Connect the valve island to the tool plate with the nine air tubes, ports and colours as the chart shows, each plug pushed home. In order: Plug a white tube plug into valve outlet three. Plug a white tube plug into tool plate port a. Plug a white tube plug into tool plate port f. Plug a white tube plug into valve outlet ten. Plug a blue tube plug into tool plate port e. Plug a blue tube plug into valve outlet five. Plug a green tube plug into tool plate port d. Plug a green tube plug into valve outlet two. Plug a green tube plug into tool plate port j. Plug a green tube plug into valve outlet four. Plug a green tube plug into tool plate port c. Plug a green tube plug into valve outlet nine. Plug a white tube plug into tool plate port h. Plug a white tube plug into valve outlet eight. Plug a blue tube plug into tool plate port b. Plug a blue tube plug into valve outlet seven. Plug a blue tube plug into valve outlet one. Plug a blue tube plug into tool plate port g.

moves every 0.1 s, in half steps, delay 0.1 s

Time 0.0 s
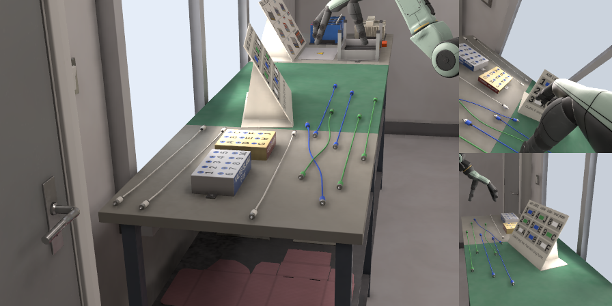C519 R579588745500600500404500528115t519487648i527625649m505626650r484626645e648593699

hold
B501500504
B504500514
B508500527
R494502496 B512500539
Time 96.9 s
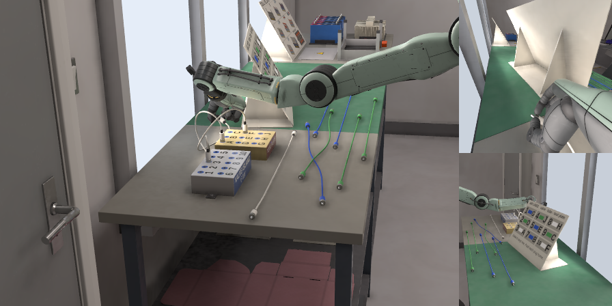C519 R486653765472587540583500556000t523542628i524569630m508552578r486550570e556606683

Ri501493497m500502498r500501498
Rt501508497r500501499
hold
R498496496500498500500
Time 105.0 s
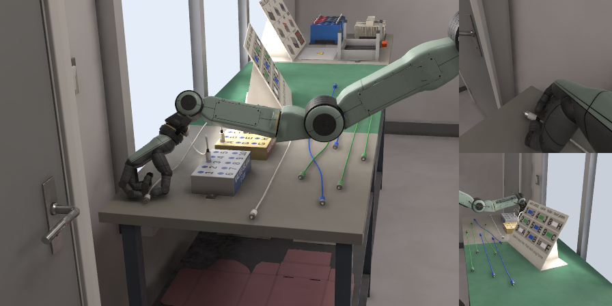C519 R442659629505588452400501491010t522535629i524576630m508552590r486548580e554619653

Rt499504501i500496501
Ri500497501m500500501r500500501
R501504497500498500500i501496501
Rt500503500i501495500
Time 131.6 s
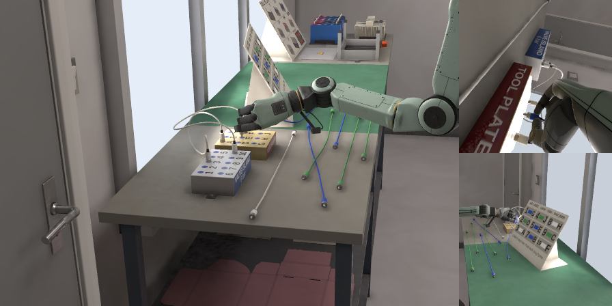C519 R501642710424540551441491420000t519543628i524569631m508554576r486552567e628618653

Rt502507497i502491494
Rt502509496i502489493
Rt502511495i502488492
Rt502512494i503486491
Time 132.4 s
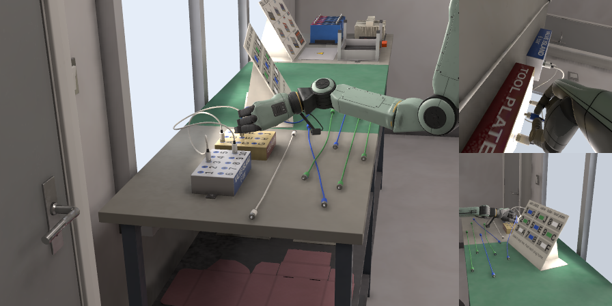C519 R501642710424540552441491420000t519543628i524569631m508554576r486552567e628618653

R500510500
R503518501
R503522501
R501526502
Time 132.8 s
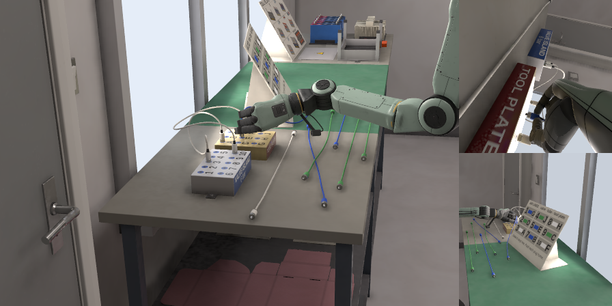C519 R501643710424540552441490420000t518544627i524569631m508554576r486552567e628618653

R501530502
R501530502t505514494
R503524501t508515493i504484490
hold
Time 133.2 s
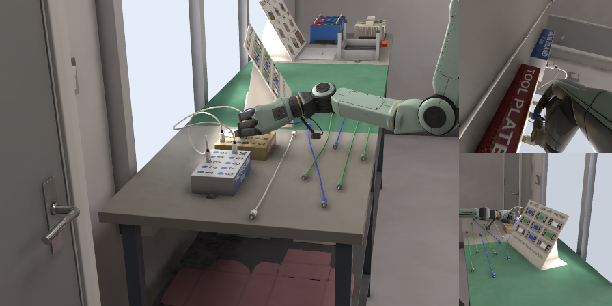C519 R501645710424539552441490420000t516544627i524570631m508554576r486552567e627618653

hold
R499508498
R497498495t505511495i503487493
R498496496t501504498i501495498
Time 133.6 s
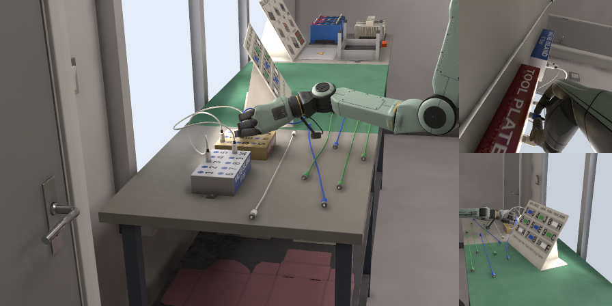C519 R501645710424540552441491420000t518544627i524569631m508554576r486552567e627618653

R498498496500500500500t499500499i500501500
R499498498
Rt499500499i499502500
Rt499500500
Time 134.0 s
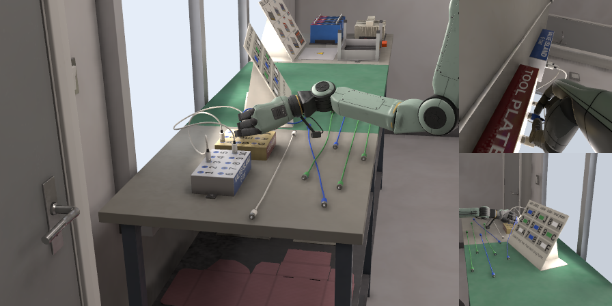C519 R501645710424540552441491420001t518542627i524570631m508554576r486552567e628618653

Rt499497500i499504500
Rt501494501i499505500m500499504r500498503
Rt503494501m500499507r500497507
Rt504497501m500500507r500497508
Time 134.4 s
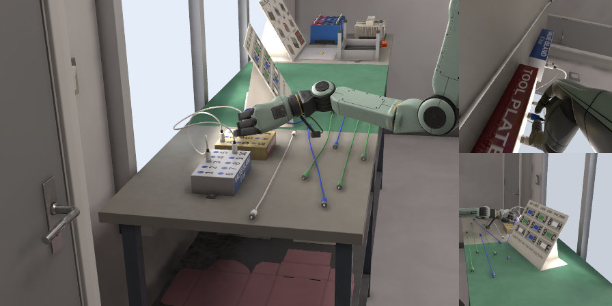C519 R501644710424540551441491420007t518538628i524575631m508553578r486551569e628618653

Rm500500507r500499507
Rt502501500m500500506r500500505
Rm500499505
Rm500500503r500500502
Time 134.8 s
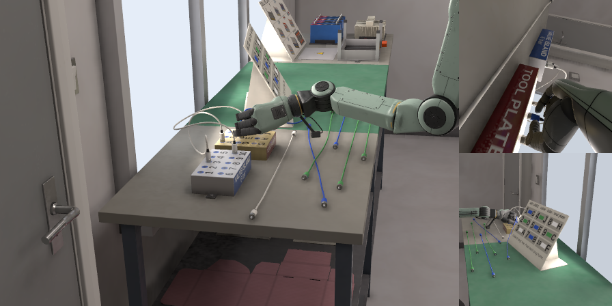C519 R501644710424540552441491420009t522537628i523576631m508553587r486549578e628618653

R504498498
R513486494
R523474487
R535462479499504498500
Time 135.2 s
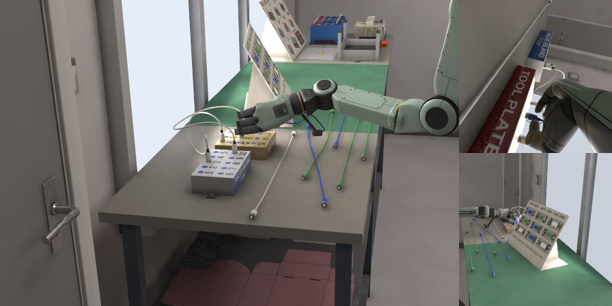C519 R503642709424540552441491420008t522537628i523576631m508553589r486549579e629618652

R545458483496508497500
R554472503492520493500
R558492526489534485500t500498500i500502499
R558504544485544483500t500496500i500504499
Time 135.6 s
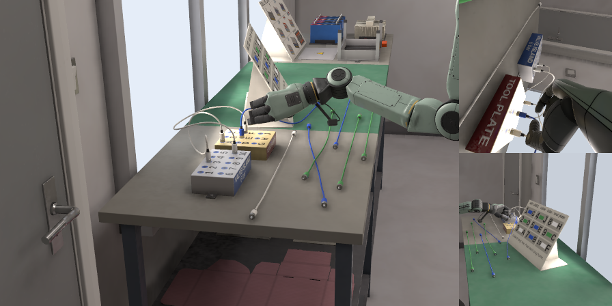C519 R514636708433546558431491428008t522537628i523576631m508553589r486549579e636619646

R556512553482548484500
R557514555480550485500
R559514554480550485500
R559514556479552488500
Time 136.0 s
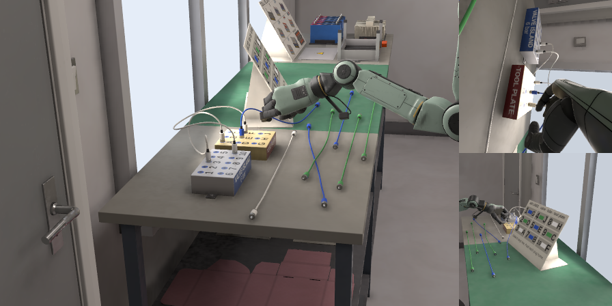C519 R528639720463562569410492458014t522533628i523580630m508553589r486549579e640619643

R561516560477556489500
R560514562474558492500
R558514563473558495500
R559514561474558497500
